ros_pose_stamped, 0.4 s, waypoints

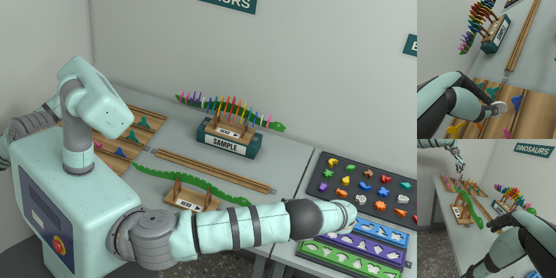R 499 -235 172, -32 32 -89, 41 89 17, 81, tips 13 -10 103, 18 89 104, 3 90 105. L 363 438 141, 1 0 -100, -100 6 -1, 0, tips 13 -34 104, 14 -47 105, 5 -37 56. Base. Camera -416 -813 1354, 54 53 -65, 74 -67 7
right_pose: {position: {x: 0.4994, y: -0.2349, z: 0.1719}, orientation: {x: -0.191, y: -0.954, z: -0.128, w: 0.192}}
right_gripper: {position: 0.0806}
right_thumb: {thumb_x: 0.0126, thumb_y: -0.0104, thumb_z: 0.1033}
right_index: {index_x: 0.0178, index_y: 0.0890, index_z: 0.1043}
right_middle: {middle_x: 0.0034, middle_y: 0.0896, middle_z: 0.1053}
left_pose: {position: {x: 0.3633, y: 0.4379, z: 0.1408}, orientation: {x: -0.684, y: 0.729, z: -0.002, w: 0.005}}
left_gripper: {position: 0.0000}
left_thumb: {thumb_x: 0.0131, thumb_y: -0.0340, thumb_z: 0.1045}
left_index: {index_x: 0.0136, index_y: -0.0465, index_z: 0.1055}
left_middle: {middle_x: 0.0054, middle_y: -0.0366, middle_z: 0.0560}
base: {forward: 0.0000, left: 0.0000, turn_left: 0.000}

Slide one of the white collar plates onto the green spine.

right_pose: {position: {x: 0.4994, y: -0.2350, z: 0.1720}, orientation: {x: -0.191, y: -0.954, z: -0.128, w: 0.191}}
right_thumb: {thumb_x: 0.0126, thumb_y: -0.0103, thumb_z: 0.1033}
left_pose: {position: {x: 0.3964, y: 0.3400, z: 0.1577}, orientation: {x: -0.590, y: 0.807, z: -0.007, w: 0.003}}
left_thumb: {thumb_x: 0.0138, thumb_y: -0.0397, thumb_z: 0.1027}
left_index: {index_x: 0.0146, index_y: -0.0414, index_z: 0.1037}
left_middle: {middle_x: 0.0053, middle_y: -0.0366, middle_z: 0.0558}
base: {forward: -0.0001, left: -0.0001, turn_left: 0.000}
